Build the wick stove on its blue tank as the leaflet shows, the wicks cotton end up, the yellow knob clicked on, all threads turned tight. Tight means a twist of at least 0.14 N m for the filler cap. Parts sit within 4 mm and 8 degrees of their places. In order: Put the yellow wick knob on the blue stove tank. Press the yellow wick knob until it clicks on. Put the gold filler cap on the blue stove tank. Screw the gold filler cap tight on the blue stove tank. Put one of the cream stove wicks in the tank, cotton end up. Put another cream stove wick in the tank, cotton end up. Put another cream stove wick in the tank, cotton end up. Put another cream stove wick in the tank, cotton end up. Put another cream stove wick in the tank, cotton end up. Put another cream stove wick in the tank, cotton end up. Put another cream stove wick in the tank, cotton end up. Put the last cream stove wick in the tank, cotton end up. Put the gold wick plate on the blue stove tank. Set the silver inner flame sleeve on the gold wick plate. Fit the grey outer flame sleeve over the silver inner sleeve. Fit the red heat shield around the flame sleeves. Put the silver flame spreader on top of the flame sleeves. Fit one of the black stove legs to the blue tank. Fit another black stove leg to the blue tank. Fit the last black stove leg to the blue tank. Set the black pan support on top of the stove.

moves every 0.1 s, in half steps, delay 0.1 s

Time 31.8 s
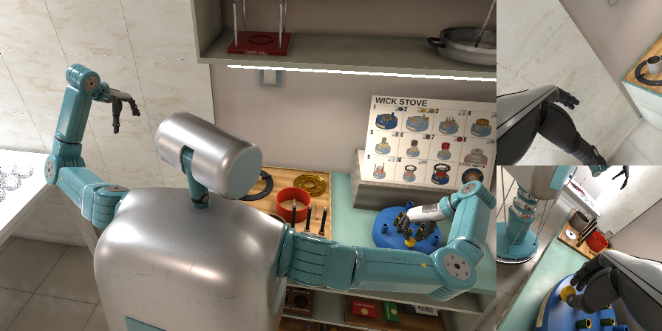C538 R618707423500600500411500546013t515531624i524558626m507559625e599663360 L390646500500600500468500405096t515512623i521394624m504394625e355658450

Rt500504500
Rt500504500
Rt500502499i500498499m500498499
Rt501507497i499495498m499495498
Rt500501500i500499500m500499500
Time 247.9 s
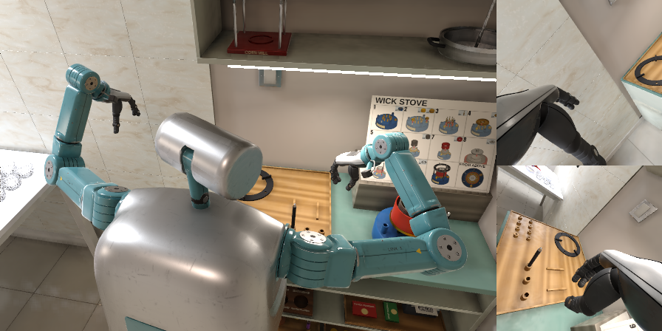C538 R564678453499600501437499577028t515525625i524568626m507568625e599660372 L390646500500600500468500405096t515512623i521394624m504394625e355658450

R392528499500486500500
R392532495500486500500
R398538490500486500500
R417540489500488500500
R443536489500490500500
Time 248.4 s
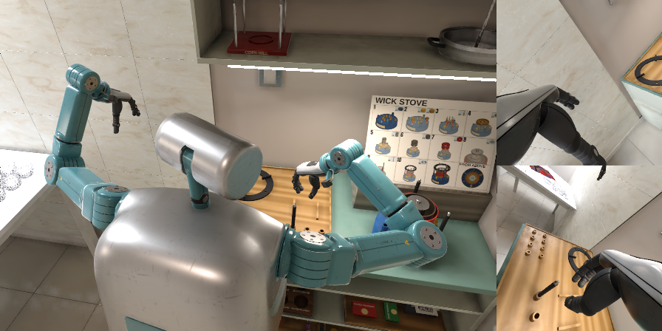C538 R536687451500600501427499569028t515525625i524568626m507568625e595666383 L390647500500600500468500405096t515512623i521394624m504394625e355658450

R471524492
R491508497500498500500
hold
hold
R500522500t500506500i500494500m500495500
R500546500
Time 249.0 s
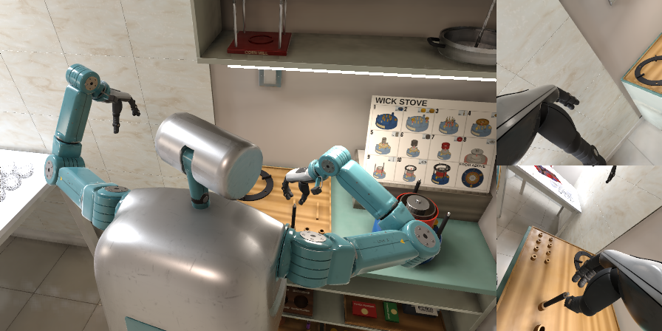C538 R530691450500600500425500566028t515525625i524568626m507568625e594669386 L390647500500600500468500405096t515512623i521394624m504394625e355658450

R502556501498500499500t500506500i500494500m500495500e502514482
R502548501t500505500i500494500m500495500
R500530500t499505500i500494500m500495500
Rt499505500i500494500m500495500
Rt500505500i500493500m500495500
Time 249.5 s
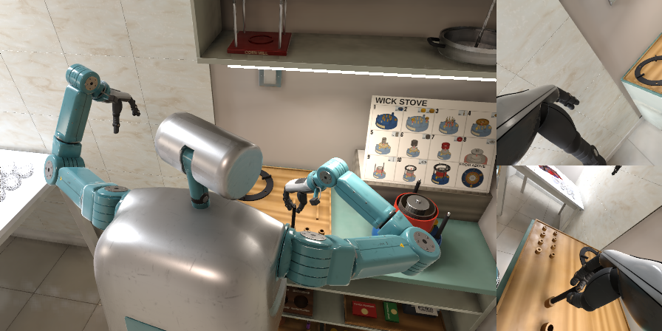C538 R530702450500600499425501566012t515533625i524559626m507561625e593673382 L390647500500600500468500405096t515512623i521394624m504394625e355658449

Rt500505500i500493500m500495500
Rt500502499i500497499m499499499
Rt501506497i499497498m499498498
Rt501509497i499497498m499497498
Ri500500499
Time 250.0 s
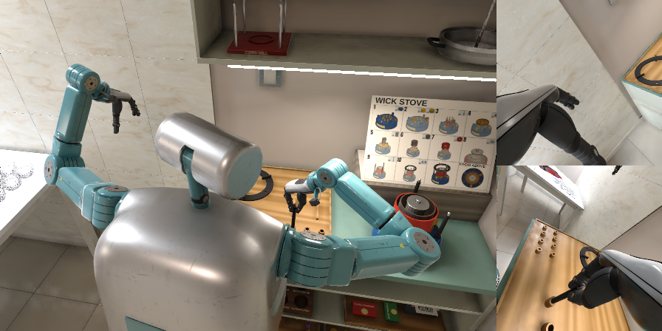C538 R530702450500600500425500566004t514535625i524552626m506557625e593673382 L390647500500600500468500405096t515512623i521394624m504394625e355658449

Rt502507498i500502499m500498499
R500494500
R500472500i499500498
R500446500t500505499i499497499m500496499
R502424501
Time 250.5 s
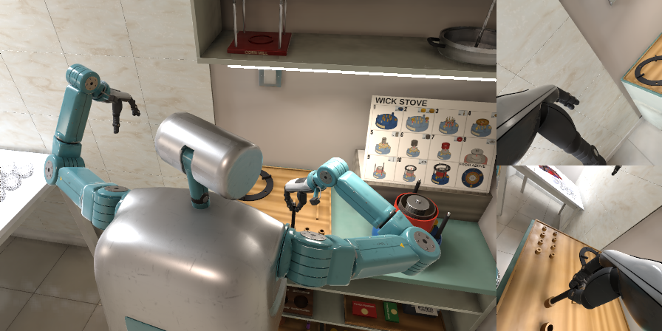C538 R530700450500600500425500566003t516538624i524553625m506558625e594672383 L390647500500600500468500405096t515512623i521394624m504394625e355658449

R513412500t499506499m500495499
R544422496t499507498
R575442492t499508497
R595464488
R602480486500498500500
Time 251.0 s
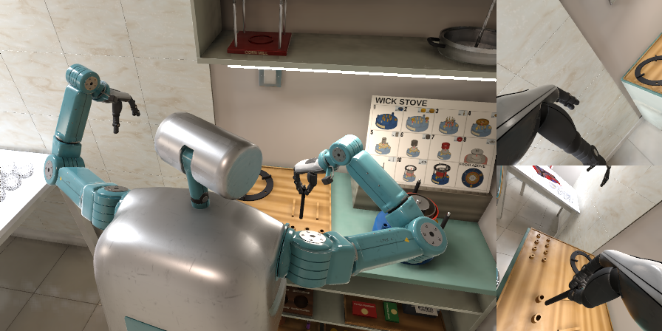C538 R542680449500600500425500566002t515538624i523553626m506557626e597662380 L390647500500600500468500405096t515512623i521394624m504394625e355658449

R603488484
R604488485
R604490485
R604492485
R604492485
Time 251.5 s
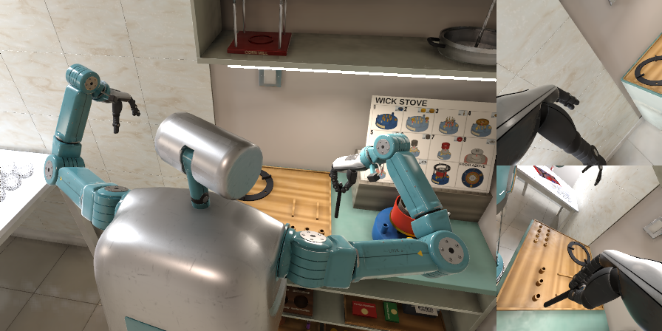C538 R567677445500600500424500566002t515538624i523552626m506557626e599659370 L390647500500600500468500405096t515512623i521394624m504394625e355658449

R604494485
R604494487m500494497
R601498488e501490504
R584502491499498497500e501488511
R564506492
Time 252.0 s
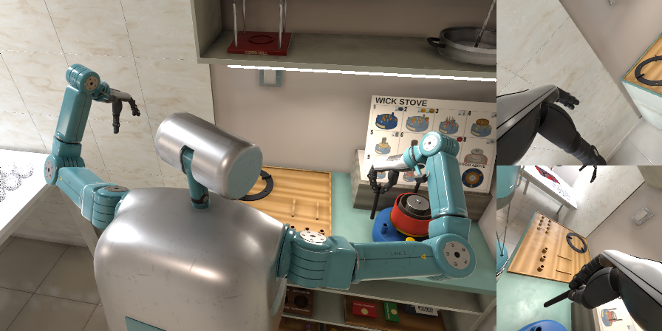C538 R594675442499600500424499565002t515538624i523552626m506557626e600657367 L390647500500600500468500405096t515512623i521394624m504394625e355658449

R535504497
hold
hold
hold
hold
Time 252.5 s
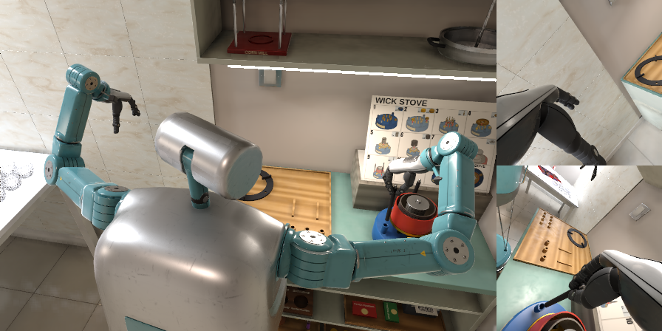C538 R603676441500600500424500565002t515538624i523552625m506557626e600656369 L390647500500600500468500405096t515512623i521394624m504394625e355658449

hold
R500504500
R501510498
R501512498
R501510498
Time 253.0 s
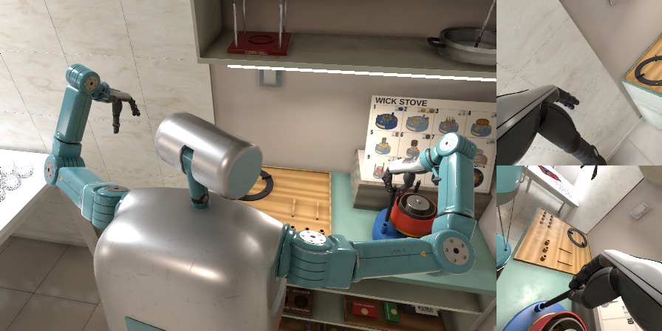C538 R603677441500600499424501565002t515538624i523552625m506557626e600656368 L390647500500600500468500405096t515512623i521394624m504394625e355658449

R499510497
R499510497
R501510498
R500512500
R500512500
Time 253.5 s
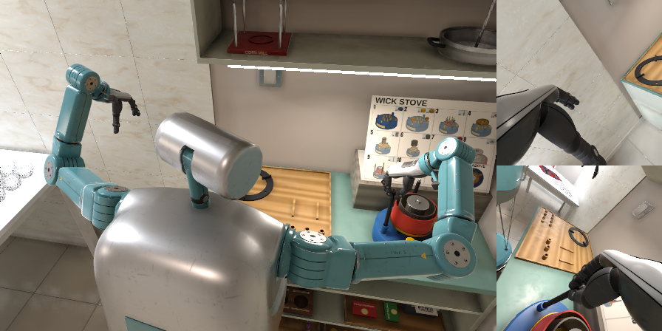C538 R603680440500600500424501565002t515538624i523552625m506557626e600657367 L390647500500600500468500405096t515512623i521394624m504394625e355658449

R500512500t498507498
R501508498502500501500
R501508496504500501500
R501506496504500501500
R502506494504500501500
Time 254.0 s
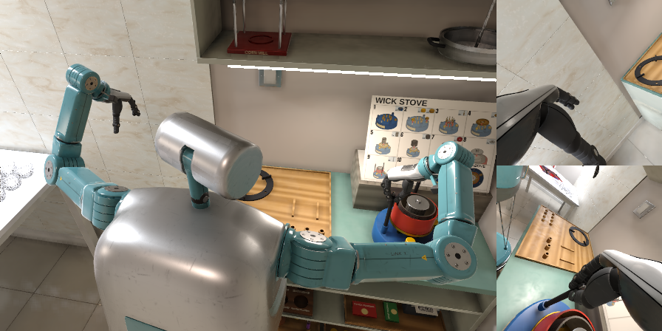C538 R603683440500600501424499565002t514537624i523552625m506557626e600658365 L390647500500600500468500405096t515512623i521394624m504394625e355658449

R500506494504500501500
R499508496504500501500
R501506496504500501500
R501506496504500501500
R501508496504500501500
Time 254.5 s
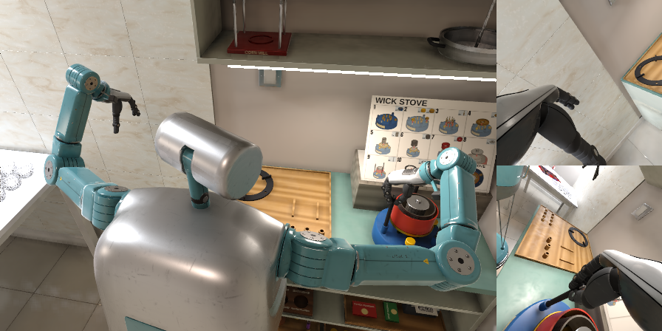C538 R604684439499600504424496565002t514537624i523552625m506557626e600658361 L390647500500600500468500405096t515512623i521394624m504394625e355658449

R500508494504500501500
R501508496t500508498i500499500
R501508498503500499500
R500510500
R500510500
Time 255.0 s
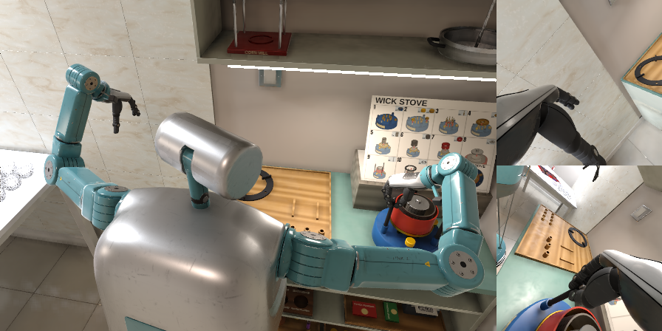C538 R604687438499600507424494565002t514538624i524552626m506557626e600657358 L390647500500600500468500405096t515512623i521394624m504394625e355658449

R500510500
R500510500
hold
hold
Rt500506498m500495497 L519520513500504500500t500498501i500502501m500503500e496502494
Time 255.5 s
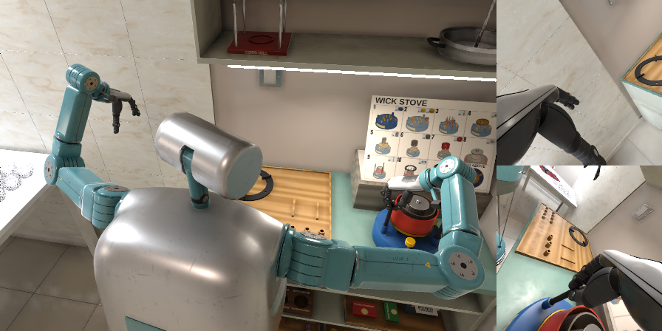C538 R604689438499600507424494565002t514538624i524552626m506558626e600658358 L390647500500600500468500405096t515512623i521394624m504394625e355658449

R500500500t500502499i500500499m500498499 L540540524500508500500t500492501i500508501m500508500e489502488
Rt500499500i500501500m500501500 L556558534500510500500t500489501i500511501m500512500e492502491
R500494500t500499500i500502500m500501500 L567568540500510500500t500488500i500513500m500512500e502508501
R500470500t500498500i500502500m500502500 L572572542501512498500t500488500i500511500m500512500
R500440500t500498500i500503500m500502500 L575570541501514498500t500488500i500511500m500512500
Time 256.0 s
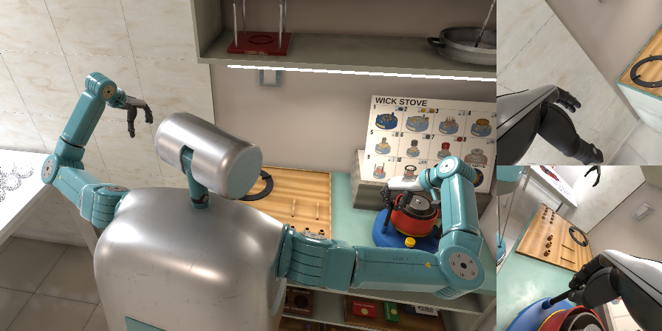C538 R604688438499600507424494565006t514536625i524554626m506559626e600657358 L403660508500600500461499408076t515499624i521408625m504407625e356660450

R496414505t500494500i500507500m500505500 L578568537500514500500t500486500i500512500m500512500
R487408514497502501500i500509500 L581566534500512500500t500487500i500511500m500512500
R458438536497506501500t501496500m500502500 L584564531503510499500t500489500i500512500m500512500
R431480561498510499500t501499500 L586562527503510499500t500491500i500512500m500512500
R418512573498512499500 L589560524500510500500t500491500i500513500m500512500
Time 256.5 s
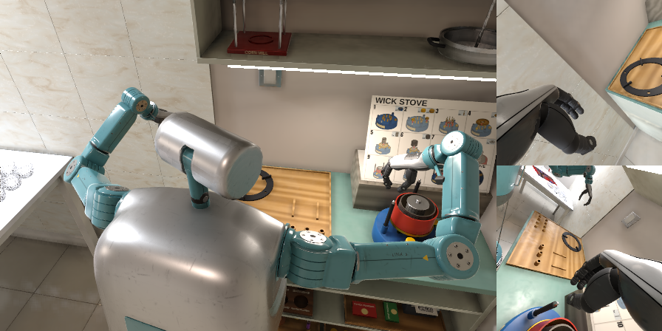C538 R600670442498600507425494566018t514530625i524562625m507564626e600656366 L422676517500600500452500412043t515482624i521424626m504424625e366668457

R417524575498512499500 L592558523500510500500t500491500i500506500m500505500
R418528573500512500500e490514547 L592554521503508499500t500497500i500505500m500505500e568536523
R416526573500512500500 L593552517503508499500t500496500i500502500
R416524573499510502500 L595552514500508500500t500498499i500503499m500501499
R417522575499510502500 L595550514500510500500t501490498i500507498m500503499
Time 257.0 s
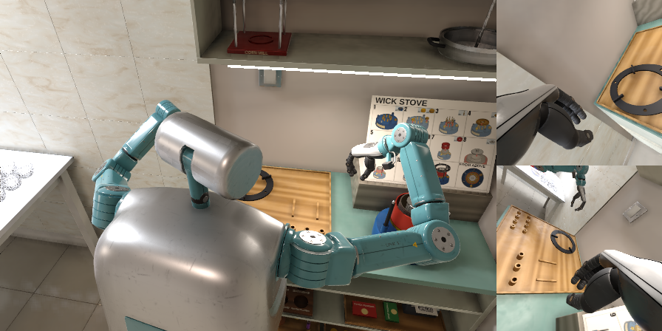C538 R578675461500600504433497574018t515530625i524563625m506564626e597660380 L446691523500600500444500417022t515473624i521436626m504436626e383677464

R417522575500512500500 L595550514503510499500t500499500i500501500m500501500
R416524573500512500500 L593552513503508499500t500494499i500503499m500503500
R416524573500512500500 L580566513500506500500t499503501i500496501m500499501
R418526573500512500500 L564578509500506500500
R418532571500512500500 L539578505m500499500
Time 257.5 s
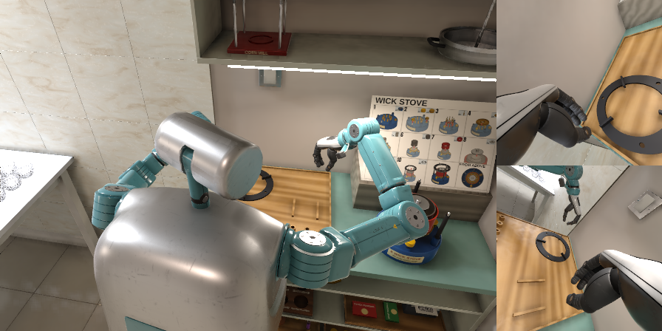C538 R555681480500600503441498581018t515530625i524563625m506564626e589664399 L471706527500600499438499422013t516467623i521440624m504438625e402682467

R418534571500512500500 L516566501
R420538572500512500500e445504561 L504538501
R421542570500510500500 L500514500
R423548569502510501500
R426550568502512501500
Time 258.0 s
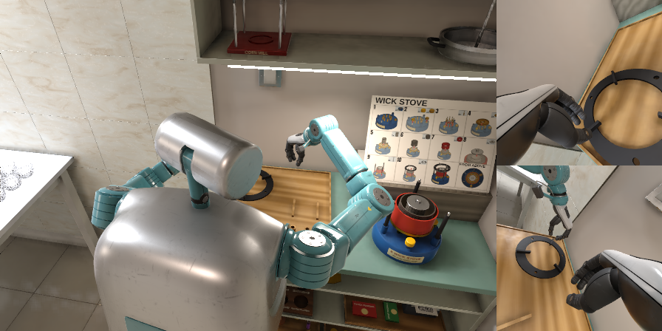C538 R531692501500600501451499587018t515530625i524563625m506564626e570666419 L476719527500600500437500423018t515470624i521437625m504437625e406687465

R429558566500512500500
R430564563500512500500
R436572558500512500500
R442578552500512500500
R459576539500510500500
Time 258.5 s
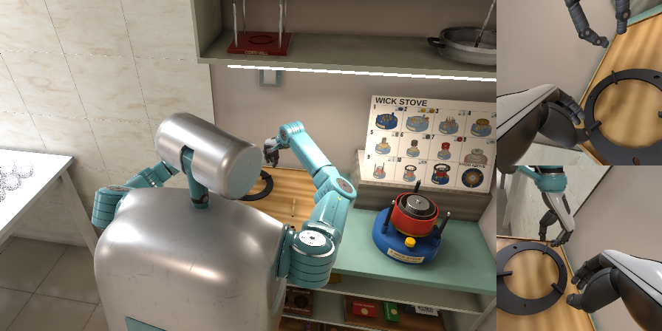C538 R514706516500600501460499591018t515530625i524563625m506564626e552668429 L476719527500600500437500423018t515470624i521437625m504437625e406687465

R475566523500508500500
R492540512
hold
hold
hold
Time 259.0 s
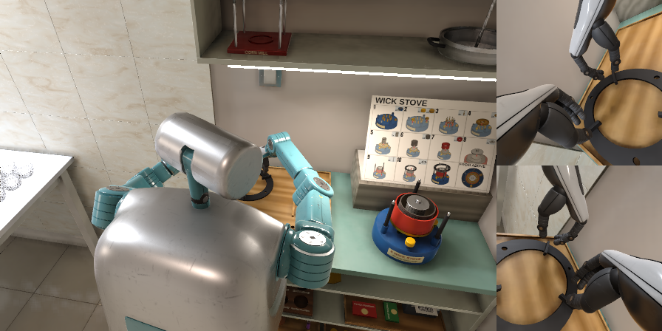C538 R507719522500600500465500594018t515530625i524563625m506564626e540671432 L476719527500600500437500423018t515470624i521437625m504437625e406687465

hold
hold
R500502500
hold
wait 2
R507520498498502499500 L508520503501504498500
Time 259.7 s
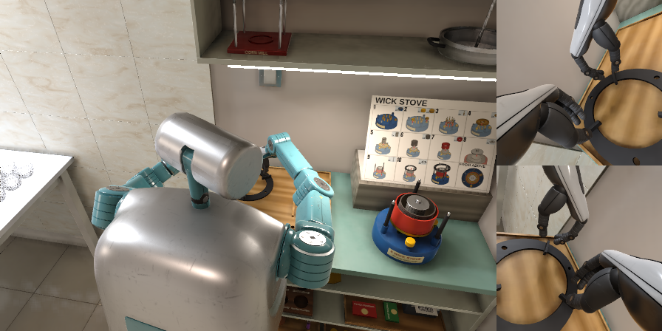C538 R507719522500600500465500594018t515530625i524563625m506564626e540671432 L476719527500600500437500423018t515470624i521437625m504437625e406687465

R513538498498504499500 L513540506
R510548497e499510496 L511548504500504500500
R504542499e499504497 L504542501
R502524501e496500499 L500526500
R500508500 L500510500
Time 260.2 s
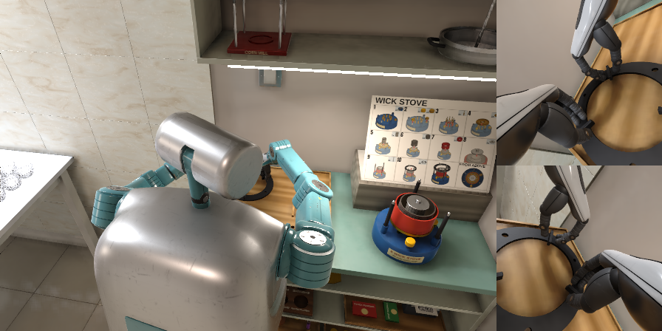C538 R509728522500600499466501594018t515530625i524563625m506564626e539673431 L478728528500600500435500424018t515470624i521437625m504437625e408690463

hold
hold
Rt500506500i500495500m500494500 Lt500495500i500505500m500505500
hold
Rt500506500i500495500m500494500 Lt500494500i500506500m500505500
Rt500506500i500494500m500494500 Lt500495500i500506500m500505500
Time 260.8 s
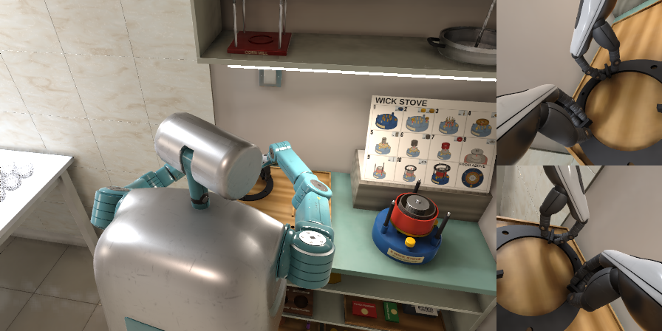C538 R509729522500600500466500594011t515533625i524560626m506559626e539673431 L478729528500600500435500424012t515468625i521440626m504440625e408690463

Rt500506500i500495500m500499500 Lt500495500i500506500m500505500
Rt500506500i500494500 Lt500495500i500506500m500505500
Rt501506498i499497499m500496499 Lt500494500i500501500m500501500
Rt502516493i498491496m499490495 Lt501489496i499508496m500503498
Rt503526487i496486493m499485492 Lt502478491i499515493m500507496
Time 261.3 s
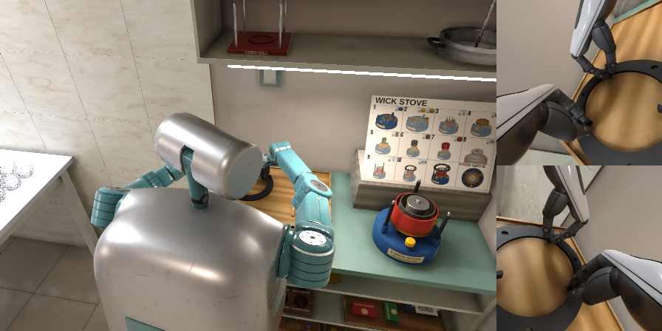C538 R509729522500600500466500594003t515539625i525556627m507557626e539673431 L478728528501600500435500424003t515464625i521445627m504445626e408690463

Rt504529486i496485493m498485492 Lt504471485i498521490m501510494
hold
Lt503471486i497521490m501510495
Rm503486493
hold
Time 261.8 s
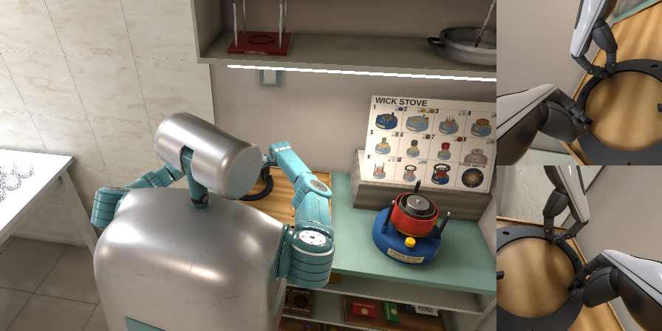C538 R509729522500600500466500594000t513539624i522555625m501554625e539673431 L478729528501600500435500424000t516461624i522447626m505446625e408690463

R504494501 L498494499
R502480501 L497480501
R503460499 L500460500
R505442498 L503444499
R512436496t503529486 L508436494
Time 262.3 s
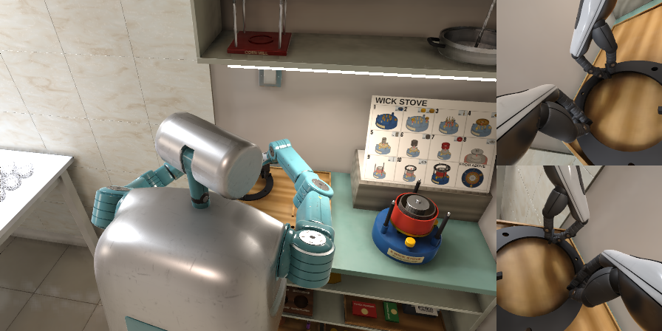C538 R509725522500600499466501594000t515539624i522555625m505554625e541672431 L478725528501600500435500424000t515461624i521447626m505446625e408689464

R518434491 L514436490
R525434488500498500500 L522436484500498500500
R536436483500496500500 L531438477500494500500
R543440479500494500500 L539442471499492502500
R549446475500494500500 L545448469499492502500
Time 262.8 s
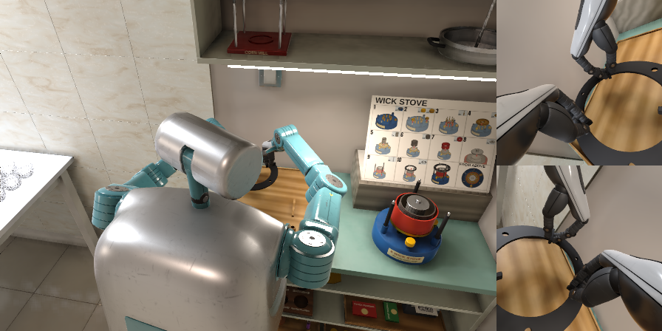C538 R514709519500600500465500594000t515539624i522555625m505554625e550667430 L483709525501600501436501423000t515461624i521447626m505446625e411684467

R551450473500494500500t502528486 L548452466500494500500
R552452471498494499500e549478481 L548454464500494500500e535476508
R552450471498494499500 L548454464500494500500
R552450471500494500500 L548454466498494499500
R553452474499494502500 L548456464498494499500
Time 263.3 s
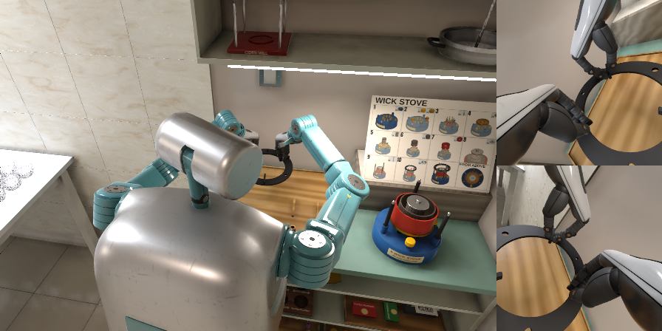C538 R527696512501600500459500591000t515539624i522555625m505554625e563662425 L496696516500600501441501419000t515462624i521447625m505446625e421678469

R554454472499494502500 L548456464500494500500
R552452471498492499500 L548456464500494500500
R552450471498492499500 L548454464500492500500e544456500
R553450474500494500500 L548454464500492500500e542448502
R552452471500494500500 L548454464498494499500e543450498
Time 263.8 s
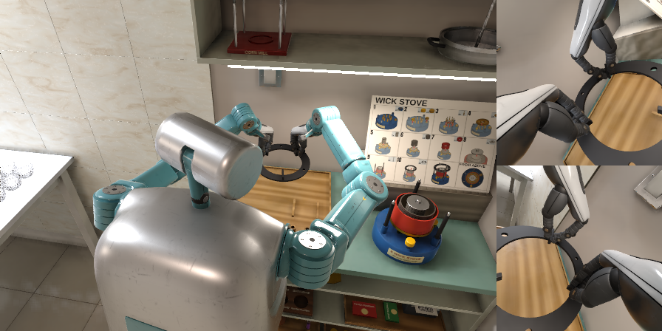C538 R540685505500600500453500588000t515539624i522555625m505554625e572658419 L509684507500600501447501416000t515462624i521447626m505446625e433670469

R551454473500494500500 L548458466497494501500e542448495
R546456476500494500500 L543460468500494500500e538448494
R539464479t501528486m500487493 L534466474500496500500e527454495
R529472484498498499500 L524476481e518464496
R518484491 L514486490498498499500e510478497
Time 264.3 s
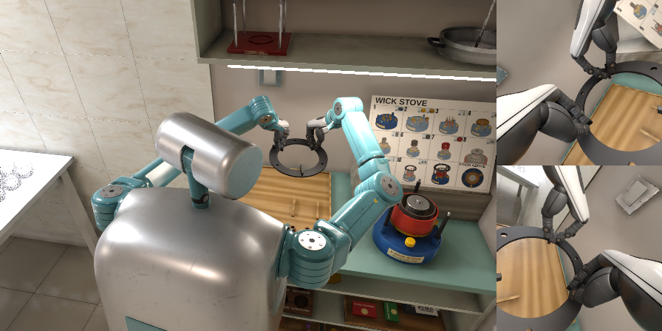C538 R553673498500600500449500586000t515539624i522554625m506554625e579653414 L522673498500600501451501413000t515462624i521447626m505446625e444655467

hold
R503496499500500500500 L500498500500500500500
hold
hold
B501497496
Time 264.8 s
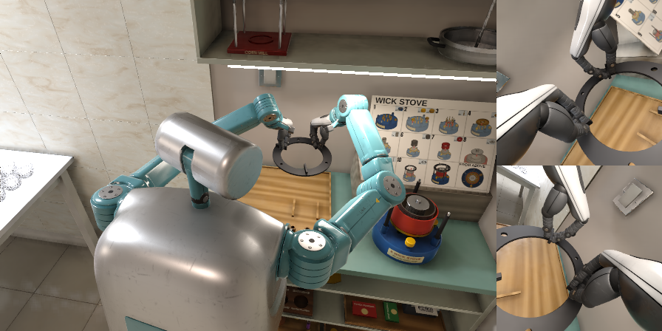C538 R554672497500600500448500585000t515539624i522554625m506554625e579653414 L523672497500600501452501412000t515462624i521447626m505446625e445654467

B504488484
R504498499 B508475468
B512462453
B514453443
B515448437
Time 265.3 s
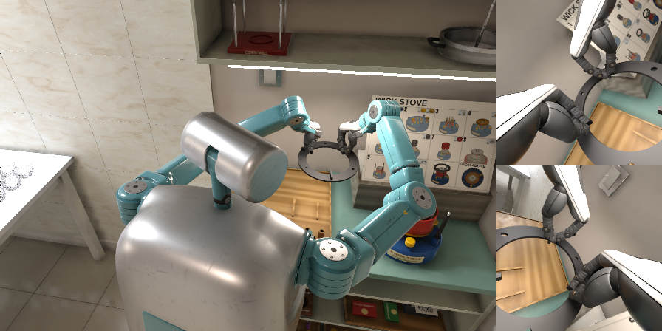C538 R582672486500600500458500591000t515539624i522554625m506554625e594652403 L551672489501600500442501418000t515462624i521447626m505446625e465654468

B515448435
B514451438
B512457446
B510467458
B507479473
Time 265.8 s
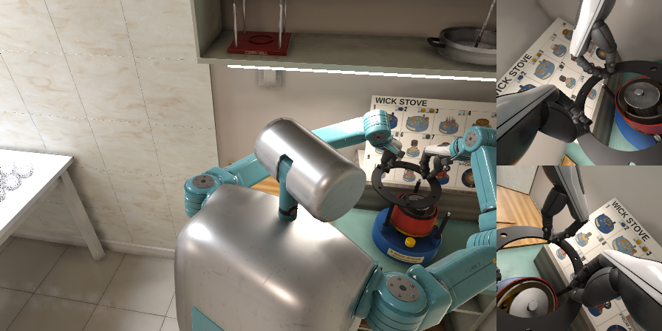C538 R636672451500600500480500598000t515539624i522554625m506554625e628653367 L606672461500600501425500434000t515462624i521447626m505446625e518654461

R495496502 B503492489
Rt500528487m499487494
hold
hold
hold
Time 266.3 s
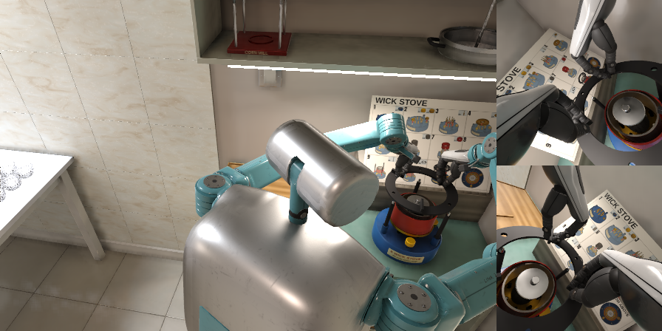C538 R641672446500600500483500599000t515539624i522554625m507554625e634652360 L612672457501600500423501436000t515462624i521447626m505446625e528654458

hold
hold
R500500500 L500500500
R503504499 L503504499
R503508499497500501500 L503508499497500501500
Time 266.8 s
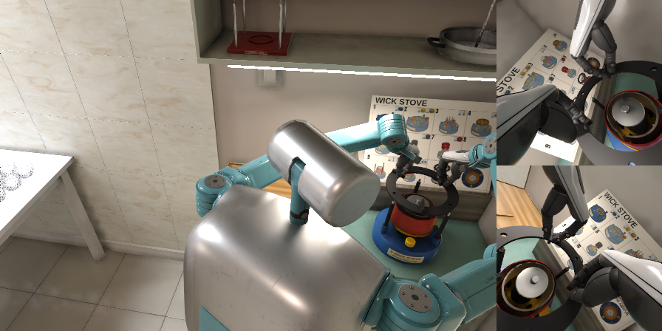C538 R642672446500600500483500599000t514539624i522554625m507554625e634653359 L613672457500600500423501436000t515462624i521447626m505446625e529654458

R503510499495500502500 L503510499496502501500e497496503
R503510499495500502500 L502510501496502501500m499509496e496494505
R501508498496500501500 L502510501495500502500e497494503
R503508499496502501500 L502510501495500502500
R503508499496502501500 L502508501496500501500m501508497
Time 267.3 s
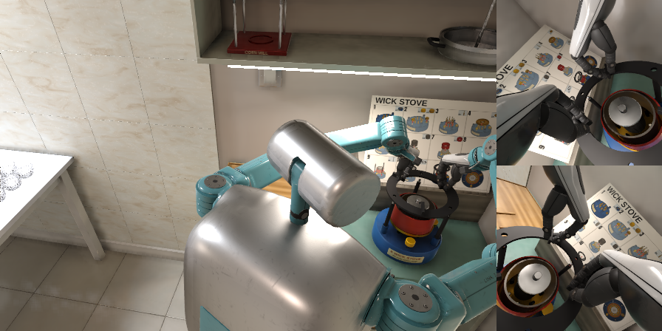C538 R643675446499600496483503599000t514539624i522554625m507554625e634653360 L613675457499600497423497437000t515462624i520447625m503446625e528654459

R503510499496500501500 L500510500
R501510498 L500510500497500501500e497498503
R503510499497500501500 L500510500e497494503
R503510499 L500510500497500501500e497496503
R501508498 L500510500e494498504
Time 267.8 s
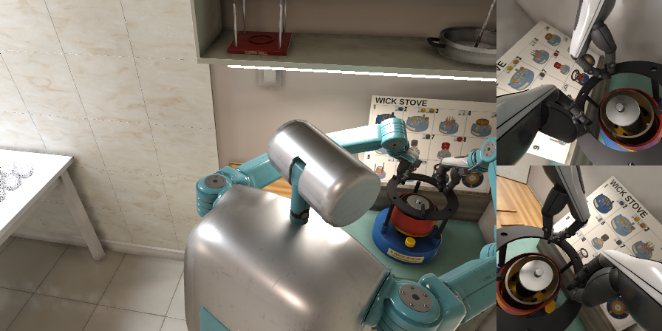C538 R643678445498600494484506599000t514539624i522554625m507554625e633654361 L614678457499600495422496437000t515462624i520447626m503446625e528654459

R501510498 L500510500e494500504
R500510500 L500508500
R500510500 L498510499
R500508500t499529486i499487494 L498510499
R500506500 L498508499
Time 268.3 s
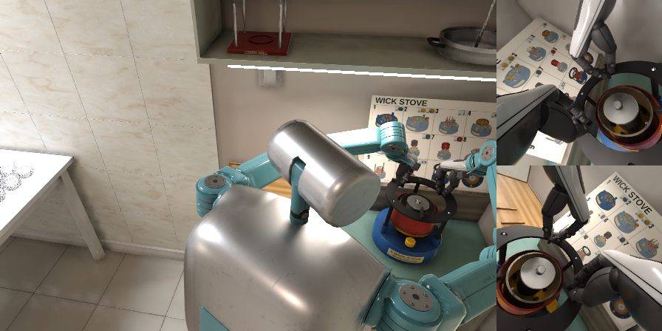C538 R643681445498600494484506599000t514539624i522554625m507554625e633655360 L614681457499600494423495437000t515462624i520447625m503446625e527654459

hold
R501500498i497489496
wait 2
R500498500t499518493i498493498m499492497 Lt502482493i500513495m501505498
Rt500503499i500499499m500499499 L499498502t500497499i500502499m500501500
R500496500t500499500i500501500m500501500 Lt500501500i499499500m500499500
R500492500t499499500i500502500m500502500 L500492500t500501500i499498500m500498500
